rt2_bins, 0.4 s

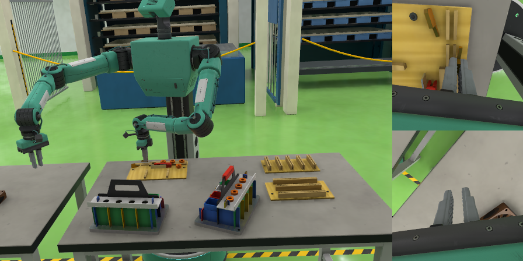R 757 -347 218, -1 -3 -100, 93 -37 0, 15. L 271 -86 40, 0 1 -100, -99 -13 0, 4. Base. Camera 1841 672 815, -90 -27 -34, -27 96 -5

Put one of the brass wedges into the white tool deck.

0 128 128 128 128 128 128 221 128 127 154 128 128 128 255 128 128 128
